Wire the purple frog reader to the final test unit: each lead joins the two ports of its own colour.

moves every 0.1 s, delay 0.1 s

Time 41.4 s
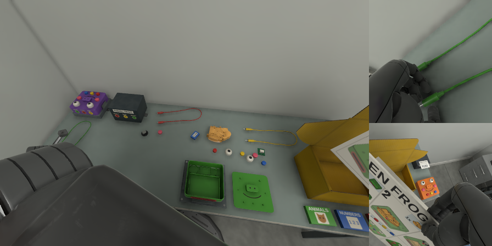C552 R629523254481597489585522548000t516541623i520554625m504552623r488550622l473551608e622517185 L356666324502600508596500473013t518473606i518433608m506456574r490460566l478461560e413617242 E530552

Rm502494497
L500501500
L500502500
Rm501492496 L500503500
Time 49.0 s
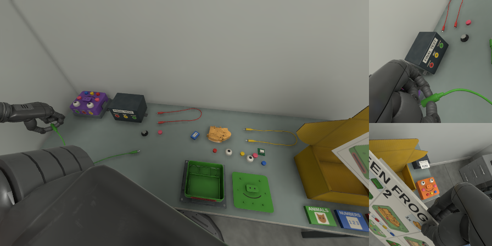C552 R629523254481597489585522548000t516541624i520554625m503551624r488549621l473551608e622517185 L379617335496600506431501427000t518465606i519445608m507455562r490457556l478458551e388596251 E530552

L483564500496511497500
L484561501495508496500
L485558501495506496500
L487551502495504496500
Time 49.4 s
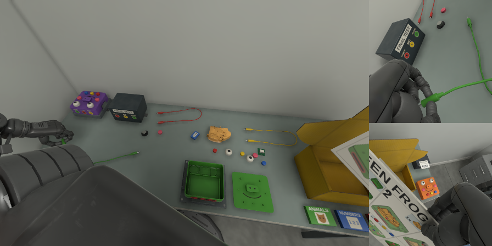C552 R629523254481597489585522548000t516541624i520554625m503551624r488549621l473551608e622517185 L373642334500600500421500439000t518465606i519445608m507455562r490457556l478458551e389599256 E530552

L488544503495502497500
L489536505496501498500
L491528506498501499500
L493520507499500499500
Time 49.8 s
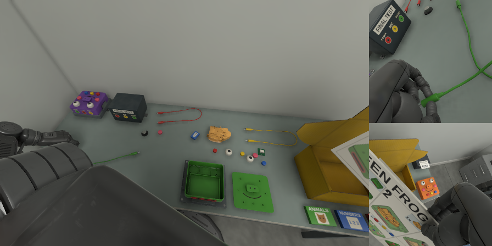C552 R629523254481597489585522548000t516541624i520554625m503551624r488549621l473551608e622517185 L368660335505600493419500442000t518465606i519445608m507455562r490457556l478458551e389600267 E530552

Rt500528486 L495513506
L497508505
L499505504
L499503503
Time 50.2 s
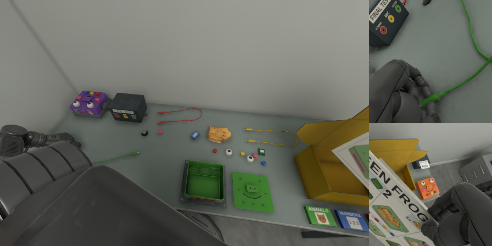C552 R629523254481597489585522548000t515541624i520554625m503551624r488549621l473551608e622517185 L366667337506600492419500442000t518465606i519445608m507455562r490457556l478458551e390600274 E530552

hold
Lt502487494
hold
hold
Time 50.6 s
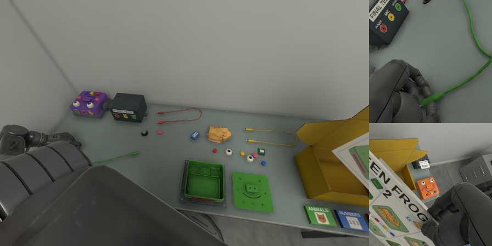C552 R629523254481597489585522548000t515541624i520554625m503551624r488549621l473551608e622518185 L365667338506600493419500442000t518465606i519445607m507455562r490457556l478458551e389600276 E530552

L501500500t501493497i501507496
L501499500t499500500i500501500
Lt500501500i500499500
Lt500502500i500499500
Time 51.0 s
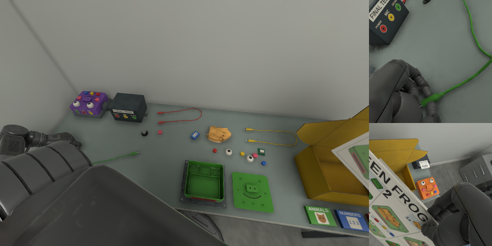C552 R629523254481597489585522548000t515541624i520554625m503551624r488549621l473551608e622517185 L365667338506600493419500442001t518466606i519444608m507455562r490457556l478458551e390600276 E530552

Lt500502500i500499499
Lt500503499i500498499
Lt500507500i499491499m500501504r500502503l501502502
Li499492500m500501506r500501503l500501503
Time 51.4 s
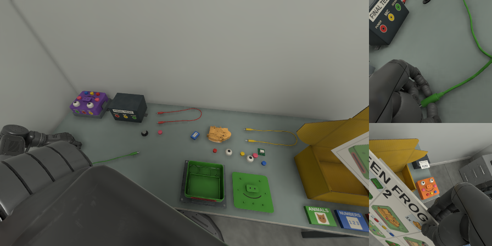C552 R629523254481597489585522548000t515541624i520554625m503551624r488549621l473551608e622517185 L366667337506600493419500442005t518468606i518442607m507455562r490457556l478458551e390600275 E530552

Lt500502501m500500506r500502506l500502506
L501498500t500498501i500499501m500500506r500500504l500501504
Lm500500506r500500502
Lr500500502l501500502
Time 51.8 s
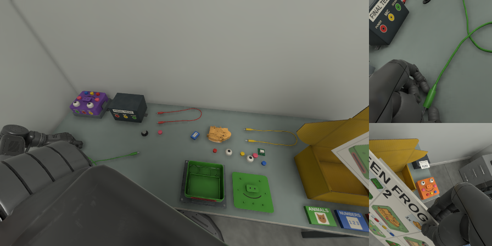C552 R629523254481597489585522548000t515541624i520554625m503551624r488549621l473551608e622517185 L366667337506600493419500442013t518473607i518434607m507456570r490459562l478460556e390600275 E530552

hold
Lr500500502
Lr500500502l500500501
L500497500
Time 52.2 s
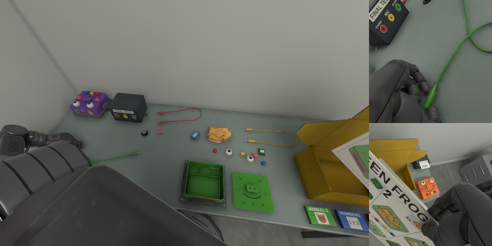C552 R629523254481597489585522548000t515541624i520554625m503551624r488549621l473551608e622517185 L366667337506600493419500442011t518471607i518434608m507456574r490459564l479461558e390600275 E530552

L500494500r500501501l500500501
L501490500500499500500t500501500r500501501
Rt499528486r500499500 L501486501500497500500
L501484500500492500500t500502500i500499500
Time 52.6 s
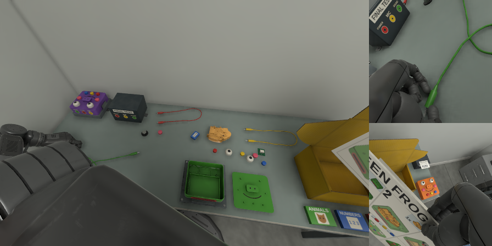C552 R629523254481597489585522548000t515541624i520554625m503551624r488549621l473551608e622517185 L366665337506600493419500442011t517471607i518434608m507456574r490460566l479461559e389599274 E530552

L501482500500486500500
L501483500500479500500i500498500
L501485500500473499500
L501488499499469499500t500501500
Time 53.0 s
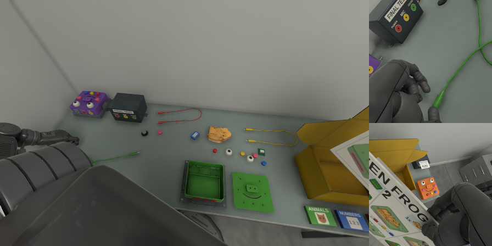C552 R629523254481597489585522548000t515541624i520554625m503552624r487550622l473551608e622517185 L366659337507600494430500429014t517473607i518433608m507456574r490460566l479461559e390600267 E530552

L501489499499467499500
L501489500499465499500e513510468
L502490500500465499500e514510470
L502491499500465499500
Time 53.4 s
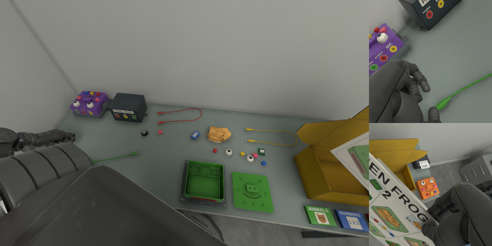C552 R629523254481597489585522548000t515541624i520554625m503552624r487550622l473551608e622517185 L366655337510599496466500406015t517474607i518432608m507456574r490460566l479461559e394605255 E530552

L502491499501466498500
L501490499500465498500
L501490500500465499500
L502491500500465499500
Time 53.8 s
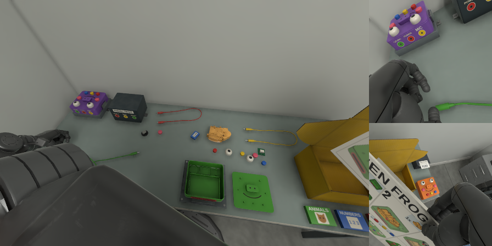C552 R629523254481597489585522548000t515541624i520554625m503552624r487550622l473551608e622517185 L366651337512599502506501400015t517474607i518432608m507456574r490460566l479461559e400609246 E530552

L502491500501466499500e525519498
L502491500501465498500
L502492499501465499500
L503494498500465499500
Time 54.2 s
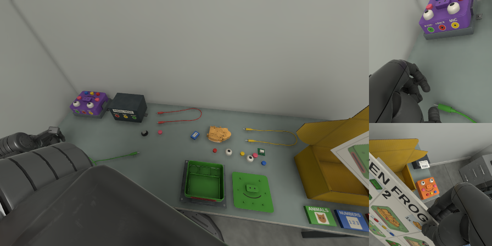C552 R629523254481597489585522548000t515541624i520554625m503552624r487550622l473551608e622517185 L367647336512599509555501417015t517474607i518432608m507456574r490460566l479461559e409616244 E530552

L505496497500465499500
L505498498501465499500
L505501498501466500500
L505504498501465500500
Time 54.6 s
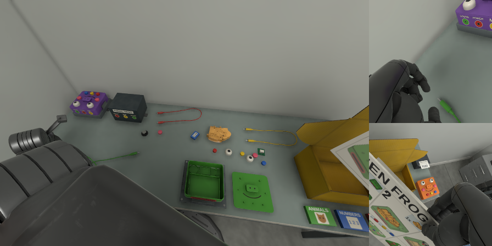C552 R629523254481597489585522548000t515541624i520554625m503552624r487550622l473551608e622517185 L368646335508599515587501450015t517474607i518432608m507456574r490460566l479461559e420623250 E530552

Ri499479490m502492496r500497499 L504506498500465500500
L503508499500465499500
L502509499500465500500
Ri498481491m500491495r501498499 L502510500501465500500e520506532
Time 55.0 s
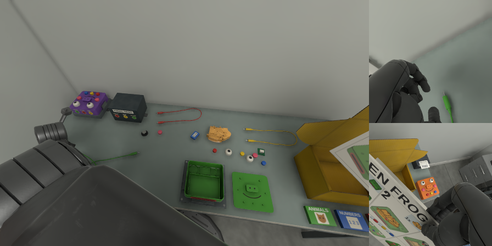C552 R629523254481597489585522548000t515541624i522553625m505552624r487550622l473551608e622517185 L369647334500598518600501495015t517474607i518432608m507456574r490460566l479461559e431629261 E530552

L503509500501466501500
L502508500501466501500
Ri499480490m501492496r501497499 L502509501500466500500
L502508501500469500500
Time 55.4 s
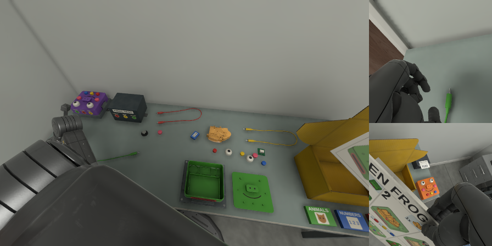C552 R629523254481597489585522548000t515541624i520554625m503552624r487550622l473551608e622517185 L370651334491598518592501540015t517474607i518432608m507456574r490460566l479461559e439631273 E530552

L502507501500473500500
L501505500500480500500
L500503500500485500500
L500502500500491500500
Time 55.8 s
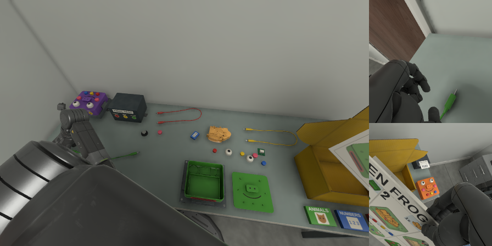C552 R629523254480597489585522548000t515541624i521553625m503552624r487550623l473551608e622517185 L370654333485598515571500570015t517474607i518432608m507456574r490460566l479461559e443630285 E530552

hold
hold
hold
hold
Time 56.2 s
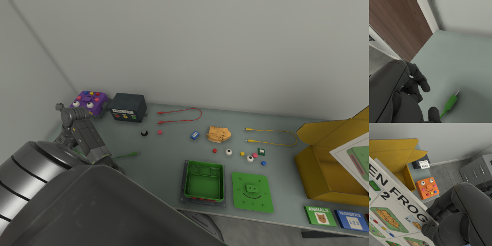C552 R629523254480597489585522548000t515541624i521553625m503552624r488550623l473551608e622517185 L370654333484598513565500576015t517474607i518432608m507456574r490460566l479461559e443629288 E530552

hold
L499500501
hold
hold
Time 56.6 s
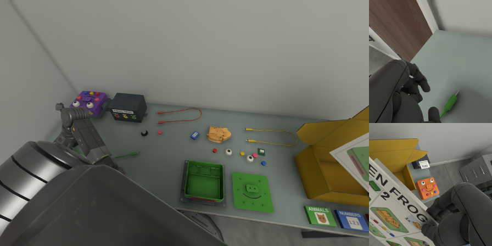C552 R629523254480597489585522548000t515541624i521553625m503552624r488550623l473551608e622517185 L370654333484598513565500576015t517474607i518432608m507456574r490460566l479461559e443629288 E530552

L500500501
hold
hold
L498504502
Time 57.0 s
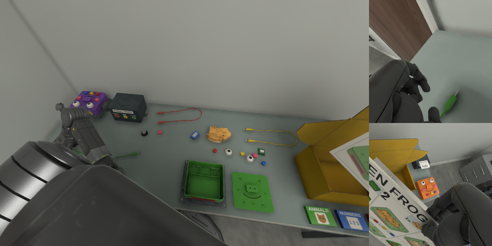C552 R629523254480597489585522548000t515541624i521553625m503552624r488550623l473551608e622517185 L370654334484598513565500576015t517474607i518432608m507456574r490460566l479461559e443629288 E530552

L496509504e496500498
L494516506
L493521508500501500500
L493523508
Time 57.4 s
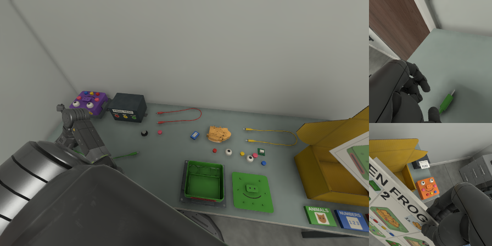C552 R629523254480597489585523548000t515541624i521553625m503552624r488550623l473551608e622517185 L369658335484598513565500576015t517474607i518432608m507456574r490460566l479461559e442629288 E530552

L495522506
L497516503
L499511502
hold
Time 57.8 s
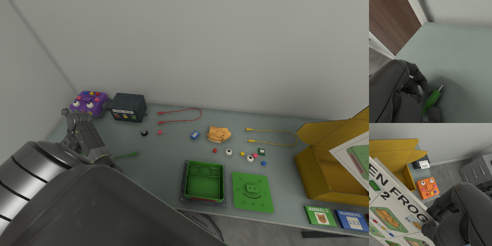C552 R629523254480597489585522548000t515541624i521553625m503552624r488550623l473551608e622517185 L367666337484598514566500575015t517474607i518432608m507456574r490460566l479461559e441628289 E530552

hold
L500501500t500501500
Lt500495500i500505500
hold
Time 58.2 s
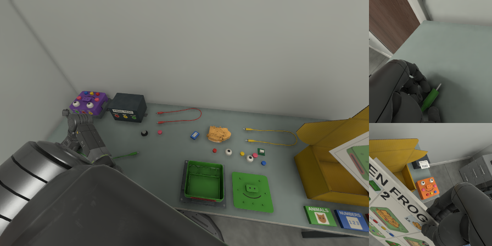C552 R629523254480597489585522548000t515541624i521553625m503552624r488550623l473551608e622517185 L366667337484598514566500575015t517474606i518432608m507456574r490460566l479461559e441628289 E530552

Li500505500
Li501505500
Li501505500
Rt501528486r500496498 Lt500498500i501505500
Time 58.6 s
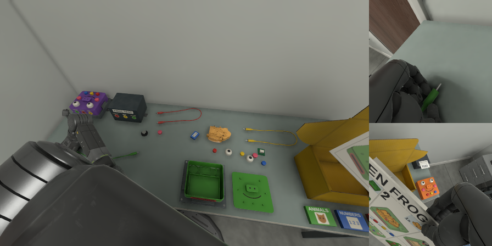C552 R629523254480597489585523548000t515541624i521553625m503552624r488550623l473551608e622517185 L366667337484598514566500575007t518469606i518438608m507456574r490460566l479461559e441628289 E530552

Lt500497500i500505500
Lt500500499i500501499
Rr501498499 Lt500497498i500503497m500500499r500500498l500500499
Lt501494497i501505496m500500497r500500497l501500497
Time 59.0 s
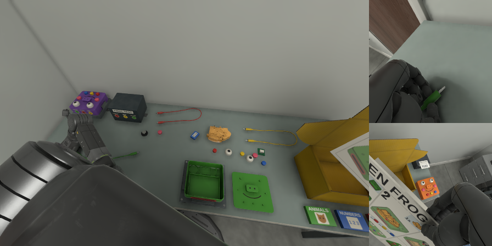C552 R629523254480597489585522548000t515541624i521553625m503551624r487549622l473551608e622517185 L366667337484598514566500575004t518468607i518443608m507456574r490460566l479461559e441628289 E530552

Lt501493497i501506497r500500497
Rr501497498 Lt501495498i501506498m500500497r500500497l501500497
Lt500498500i500504500m500500497r500500497
Lt500499500i500503500m500500497r500500497l500500498
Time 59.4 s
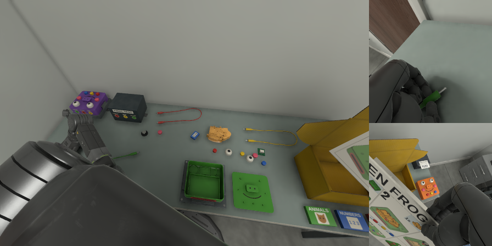C552 R629523254480597489585522548000t515541624i521553625m503551624r487550622l473551608e622517185 L367667337484598514566500575001t518466605i519443607m507456571r490460562l479460556e441628289 E530552

Lm500500497r500500497l500500498
Lt500498499i501504498m500500497r500499498l500499498
Lt500497498i501505497m500500497r500499498l500499498
Lt500495497i501507496m500500497
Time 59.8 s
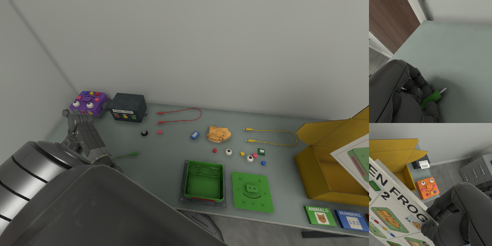C552 R629523254480597489585523548000t515541624i521553625m503551624r488550622l473551608e622517185 L366667337484598514566500575001t518466606i518443608m507456567r491460559l479460554e441628289 E530552

L500499501i501506497m500499498r499499498l500499498
L499495501t500496498m500499498
L498488503500502501500
L496481506501505501500r500498499
